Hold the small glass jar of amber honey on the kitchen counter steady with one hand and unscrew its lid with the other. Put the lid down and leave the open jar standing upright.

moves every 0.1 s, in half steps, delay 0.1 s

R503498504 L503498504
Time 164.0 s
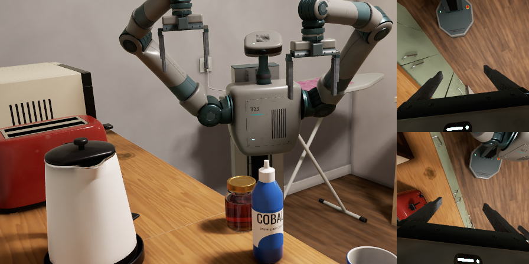C516 R488547605500600500600500509128e441521663 L587571583500600500600500509128e653521635

R501500496500512500500 L497500496496502501500
R502502486500530500496e503504479 L490504485492504499500
R502506466498564502500e505508463 L479510462486508500500
R501512445498598502496e509510448 L466516440478510499500
R499516428500624500500e514514438 L455520421472514500500
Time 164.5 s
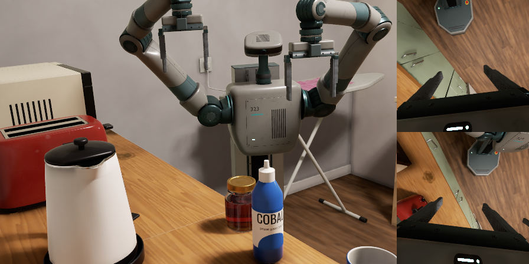C516 R488548602500600500599500489120e441521661 L585572580500600496600500507128e651521634

R499518419500638500497e520512437 L448522414467516498497
R499520419500644500500e525506442 L446522412466516500500
R501520419498646500497e530502450 L446522414466516500500
R502520421498648500500e534498453 L446522414466516502500
R501520419498648500497e531504447 L446522414466518502500
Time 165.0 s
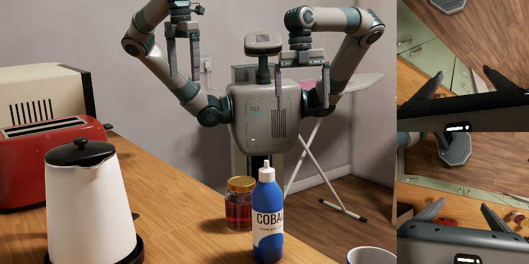C516 R487552586500600501549501413114e445523650 L574577562499597475600500497125e644523630

R499522419498648500500e536502449 L446522412466518502500
R499522417498646500496e535508443 L444522413464516505497
R499524419498646500500e540504448 L444524413464516505500
R499524419498646500497e541508444 L444522415465516507500
R500524421498648502500e543508444 L444522415467518506500
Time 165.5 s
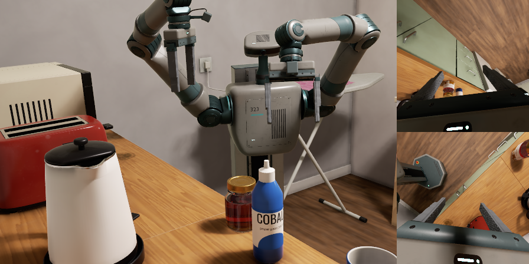C516 R487557569500600501453501412104e452523640 L563582544493589454599500485122e638526625

R500524421498648502497e543514440 L445522417467518508500
R500526421498646500500e544516438 L444522415467518508500
R502530421498646500497e548518439 L443522417467516508497
R500532421498646500500e548522437 L443524417467516510500
R500532423498646500497e545528431 L443522419467516510500
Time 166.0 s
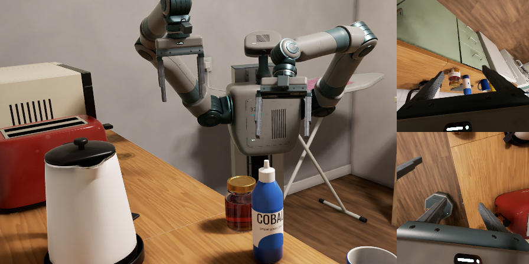C516 R486563551500600501400500503098e462526627 L550587525482574436596500473119e633533618

R500534423498646500500e547532431 L445524418467516510500
R500536425498648502496e547540429 L445524418467518512500
R501540427500648502500e551542431 L445526418467518512500
R501544429500648502497e551550429 L445526418468516514497
R501550433500646500500e546550433 L445528420468516514500
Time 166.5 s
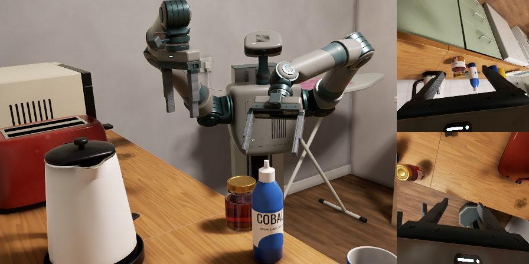C516 R486570537500600500441500581088e469531617 L540592510470559425593500463118e629540612

R500554437498646500500e538556436 L447530422468516514500
R499558448498640502500 L450532430470516514500
R501558462498630502497 L455532437474514514500
R503550475500606502500e504538471 L467528450478512513500
R503538490498578500500e490526483 L477522467483510510500
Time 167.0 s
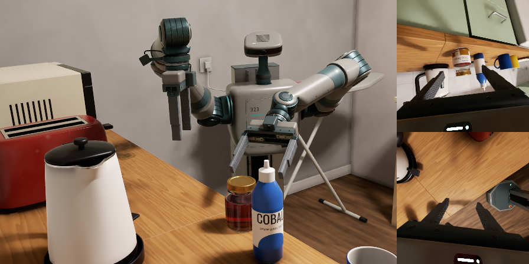C516 R486581526500600500532500595085e475540607 L530599495457541419588500453116e624553604

R502524498500548500500 L487514481
hold
hold
hold
hold
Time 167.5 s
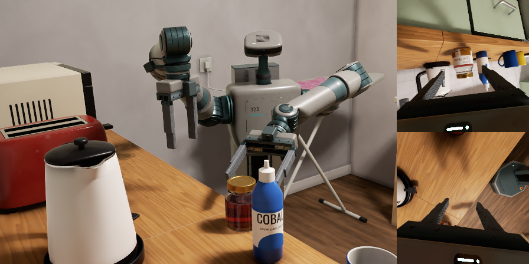C516 R486585525500600500557500582085e473543606 L527601491453535419587500450116e624562600

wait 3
R503496508 L503496506
hold
R503496508
L503496506
hold
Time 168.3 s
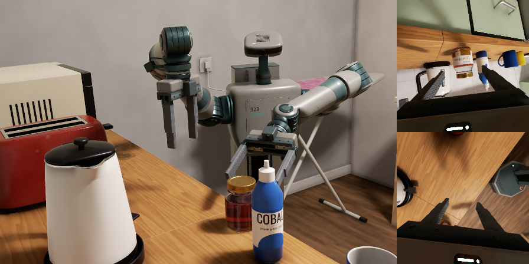C516 R486585525500600500557500582085e473543606 L527601491453534419587500450116e624562600

hold
R503498504498500500500 L497508494
L492518483
R501496504 L484534468
L478542453498500500495
L472548443
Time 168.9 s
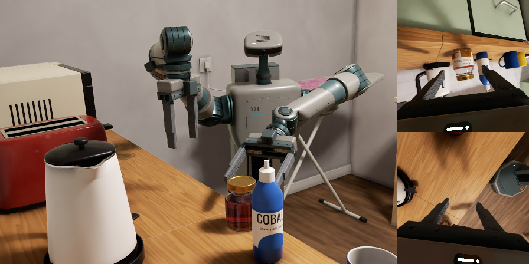C516 R486585525500600500557500582085e472542606 L526604489453535419587500450116e621564599

L470548439498498500495
R503496504 L469540446e414580491
R503494504 L472530453e420584492
L479520466
L489512475
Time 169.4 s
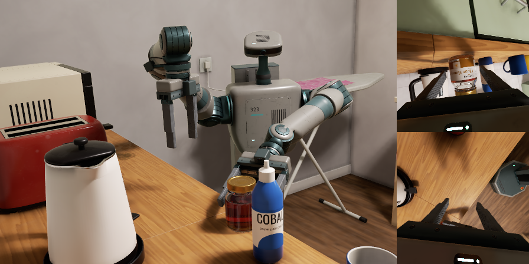C516 R485585525500600500557500582085e473542606 L519613477453534418587500450106e607577597

hold
L500500498498500502497
hold
L503500506500500500490
L503500508500500500500
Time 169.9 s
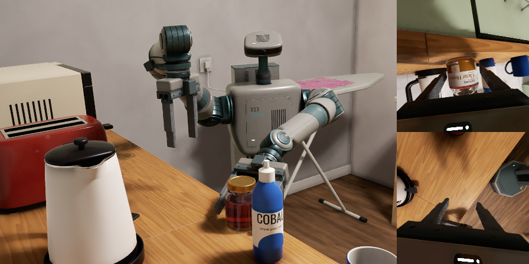C516 R486585525500600500557500582085e473542606 L518615473453534418587500450093e601583597

hold
L503498508
hold
hold
L503498508500500500460
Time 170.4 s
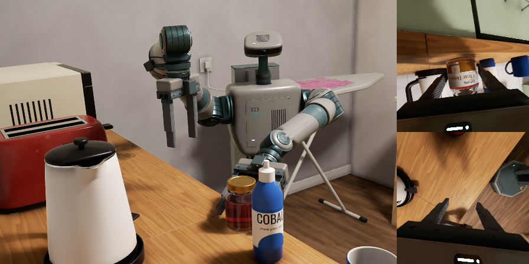C516 R486585525500600500557500582085e473542606 L518615473453534418587500450093e601583597

L503498508500500500460
L503498508500500500460
L503498508500500500490
L503496508500500500490
L503490508500500500490
L503482510
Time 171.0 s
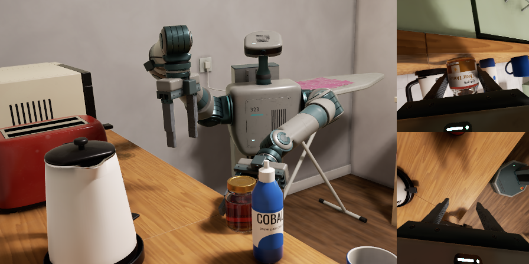C516 R486585525500600500557500582085e473542606 L517615473453534418587500450079e601584597

L496476517
L488472530
L471478554
L454484579e512472500
L442490594
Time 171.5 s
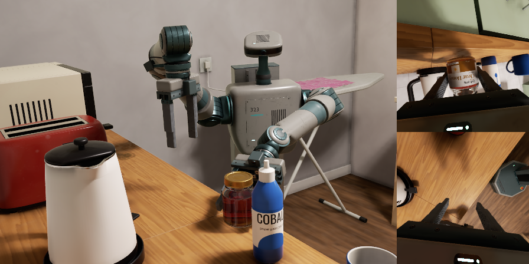C516 R486585525500600500557500582085e473542606 L515612476453534418587500450079e601580598

L434492599
R503498504 L434492599
L432494598
L432494600
L432494598
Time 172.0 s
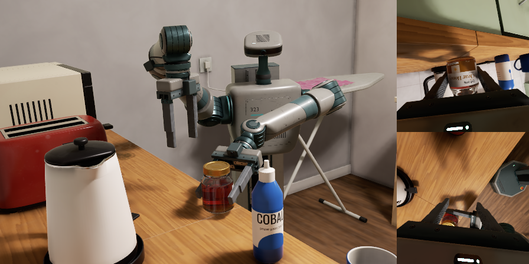C516 R486585525500600500557500582085e473542606 L503612494454534418587500451079e603574598

L432494598
L434496595
R503504504 L439496589
R503512504 L448496577
R503524504 L461502560
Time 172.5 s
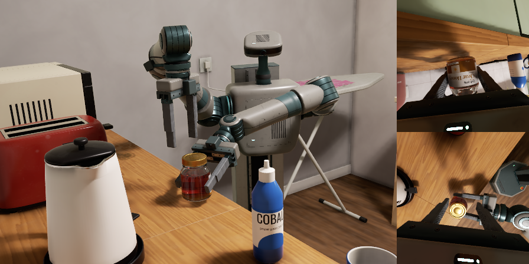C516 R486585525500600500557500582085e473542606 L489612512454534418587500451079e597571601

R503532504 L473510542
R503536504 L487516522
R503534504 L496518513
R503524506 L501512506
R503512506
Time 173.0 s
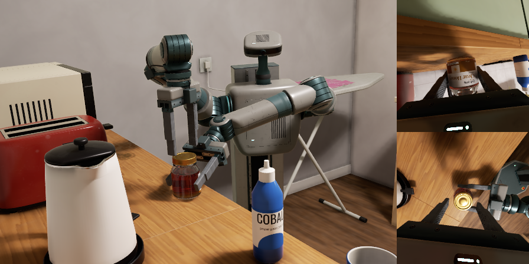C516 R485591525500600500557500582085e469544607 L483614520454534418587500451079e594572602

hold
hold
hold
hold
hold
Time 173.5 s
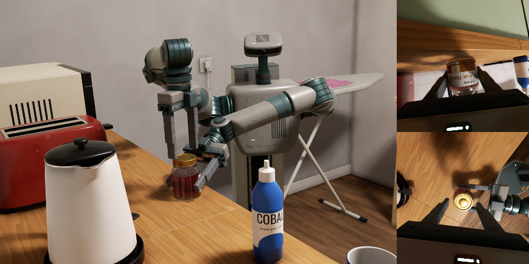C516 R485593525500600500557500582085e468544607 L483615520453534418587500450079e594572601

R502498502
hold
hold
R502498502
hold
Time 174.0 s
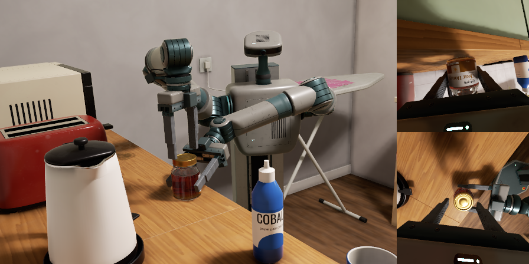C516 R485593525500600500557500582085e468544607 L483615520453534418587500450079e594572601

hold
R505516505
R507532509
R505538509
R505530507
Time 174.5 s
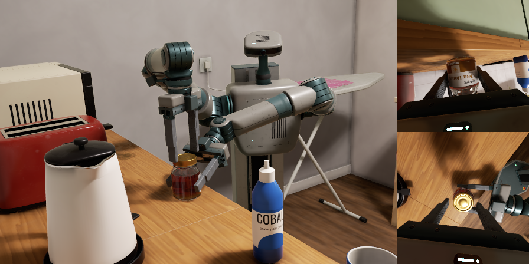C516 R486596525500600500557500582085e467545607 L483615520453534418587500450079e594573601

hold
hold
hold
hold
R500498502500500500460
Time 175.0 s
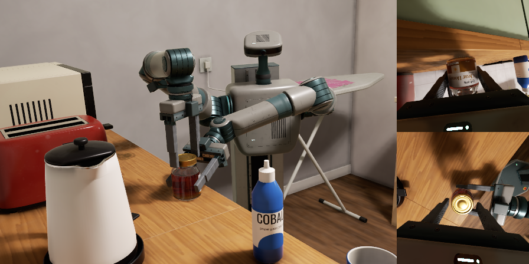C516 R486599525500600500557500582085e465546607 L483615520453534418587500450079e594573601

R500498502500500500460
R503498506502500498460
R503498504500500500490
R503498504500488500490
R503498504500466500490
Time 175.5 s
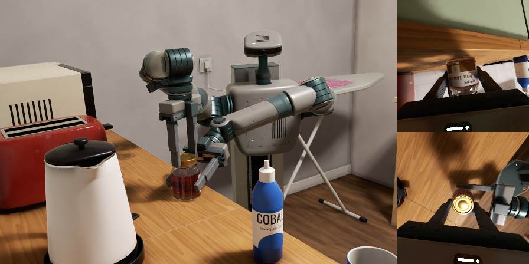C516 R486599525500600500557500582067e465546607 L483615520453534418587500450079e594572601

R503498504500432500500
R503498504500396500500
R503498504500368500500
R503498504500354500500
R503498504500348500500e498518488
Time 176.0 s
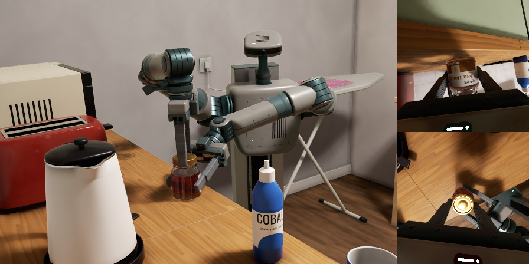C516 R486599525500600500503500600067e464548607 L483615520454534418587500451079e594572602

R503498504500348500500
R503498504500348500500
R502498502500348500500
R502498502500346500500
R502498502500346500500
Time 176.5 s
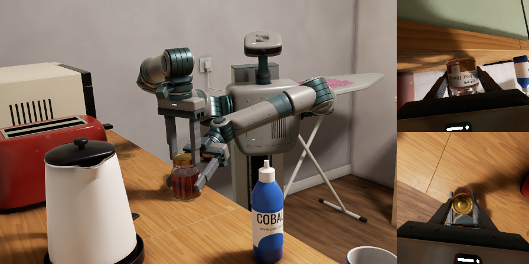C516 R486599526500600500415500553067e462551605 L483615520453534418587500450079e594572601

R502498502500346500500
R503498504500348500500e503514490
R503498504500348500500
R504498503500348500500
R504498503500346500500
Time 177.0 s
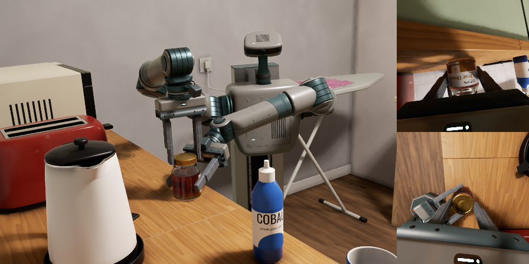C516 R486599525500600500417500444067e461554604 L483615520453534418587500451079e594573601

R504498503500346500500
R504498503500346500500
R504498503500346500500
R504498503500348500500e505512491
R504498503500348500500
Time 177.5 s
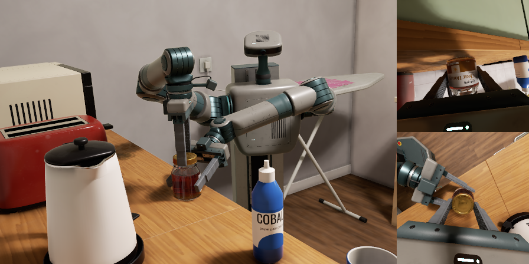C516 R486598525500600500497500400067e461556603 L483615520453534418587500450079e594573601

R504498503500348500500
R504498503500346500500
R504498503500362500500
R504496503500392500500
R504494503500426500500
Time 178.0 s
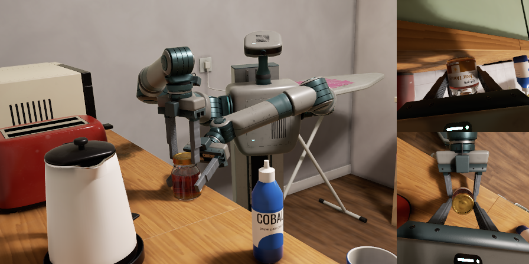C516 R486598525500600500583500444067e460558602 L483615520453534418587500450079e594573601

R503490504500452500500
R503488504500470500500
hold
R503494504500492500500
hold
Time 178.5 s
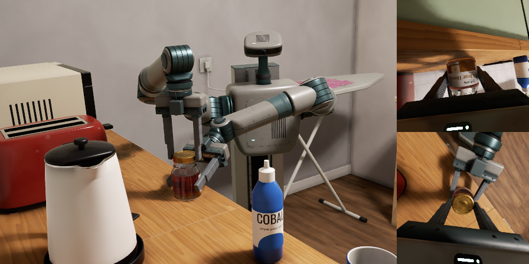C516 R486597525500600500596500470067e461559602 L483615520453534418587500450079e594573601

hold
hold
R503486504
R503476504
R503472504
R503476504
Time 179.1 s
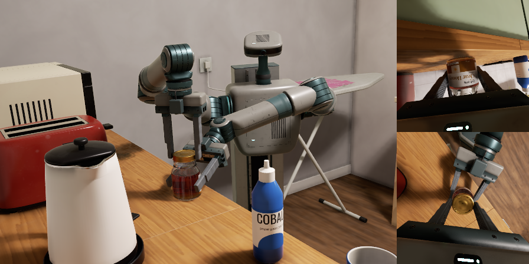C516 R486596525500600500596500471067e461558602 L483615520453534418587500450079e594572601

R499474504e520482497
R497468506e522476499
R491458511e521468505 L500494502
R482452518500500500500e513468510 L500488500
R467454528e494472519 L505480495
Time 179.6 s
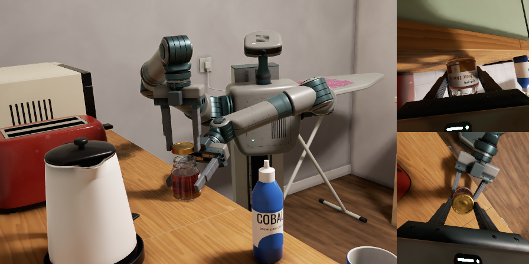C516 R485590526500600500596500471067e464554603 L483615520453534418587500450079e594573601

R453464539e473474528 L513474488
R440490548e444488536 L527474472
R438520551e425506540 L539480457
R447552543 L554488436
R460578534 L564494421
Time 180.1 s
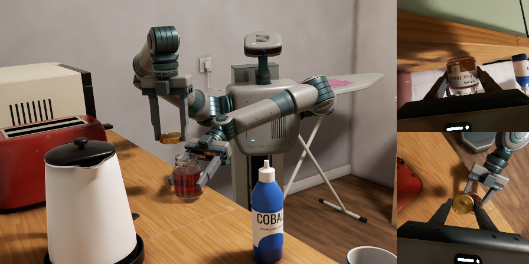C516 R476586532500600500596500471067e456549610 L485612516453534418587500450079e595571601

R475592523 L571496412
R486598516 L573494410
R493598511 L575492409
R497598508 L573492412
R499594508e472544500 L575494411
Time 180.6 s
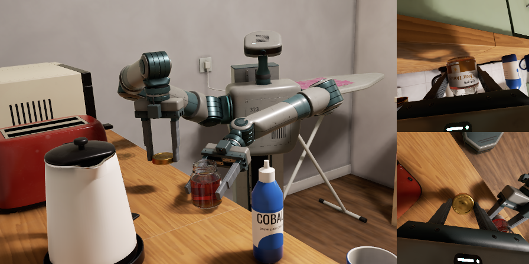C516 R470603536500600500596500471067e443558614 L498612499453534419587500450079e602574599

R501586506e479538497 L573494412
R501572506 L575494411
R503558504 L572494416
R503540504 L560498432
R503526504 L544504452
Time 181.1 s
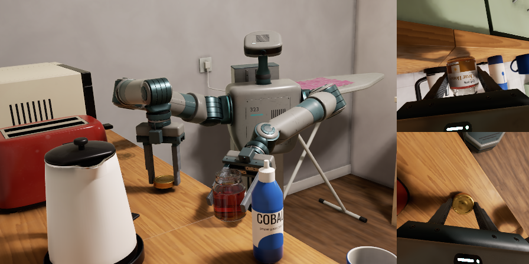C516 R470620537500600500596500471067e437565615 L512612480453535419587500450079e603579597

L527512476
R501504504 L513516492
hold
hold
hold
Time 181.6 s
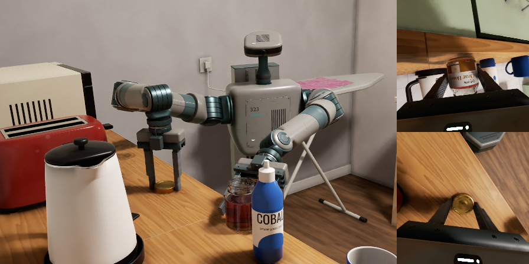C516 R470624537500600500596500471067e436567615 L517615473453534418587500450079e601585597

R502498502 L503502508
hold
hold
hold
R502498502500500500519 L503504508500500500528
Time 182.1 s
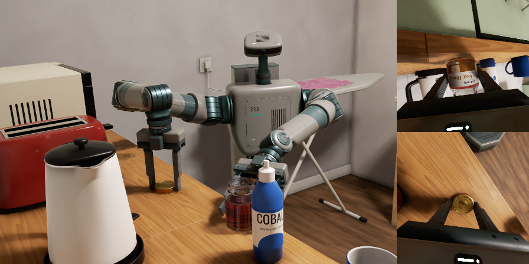C516 R470624537500600500596500471067e437567615 L517615473453534418587500450079e601585597

hold
hold
hold
R503494504
R501486504 L508492517
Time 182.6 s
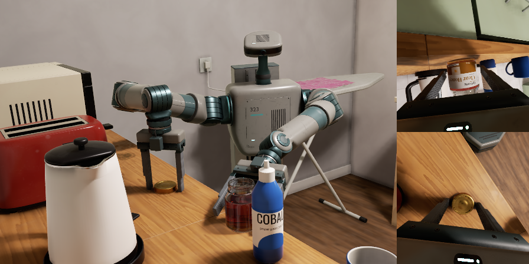C516 R470624537500600500596500471086e437567615 L517616473453534418587500450107e601585597

R501474504 L516490530
R501444504 L526478547
R503412504 L536464562
R503388504 L542448571
R503378504 L540438571
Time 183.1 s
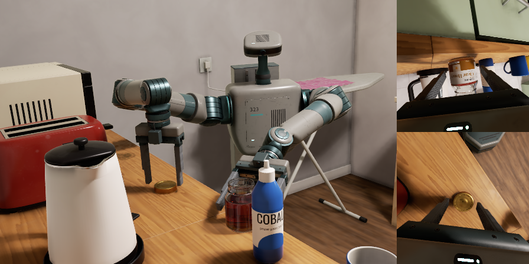C516 R469615537500600500596500471086e439563615 L521612479454534418587500451107e613576596

R503392504 L535434566
R502416502e537460491 L530436557
R500448502 L524446543
L516460530
L511476519
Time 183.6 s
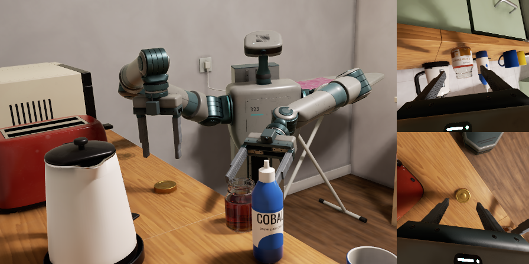C516 R470598537500600500596500471086e444556614 L526601490453534418587500451107e624566598

L506488511
hold
hold
hold
hold
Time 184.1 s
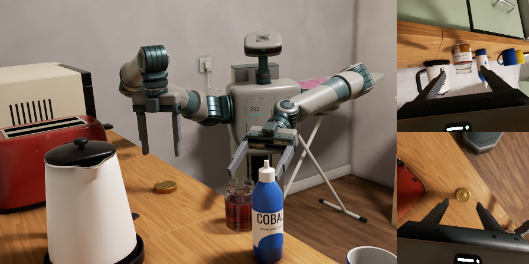C516 R469597537500600500596500471086e444555614 L528599492453534418587500450107e626563599

hold
hold
hold
hold
hold
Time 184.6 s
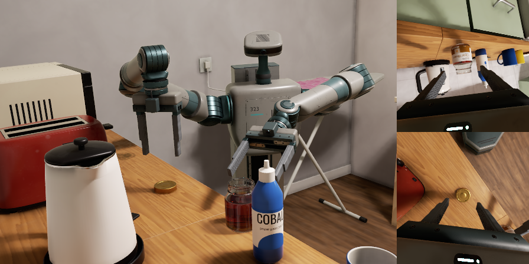C516 R469597537500600500596500471086e444555614 L528598492453534418587500450107e626563599

done
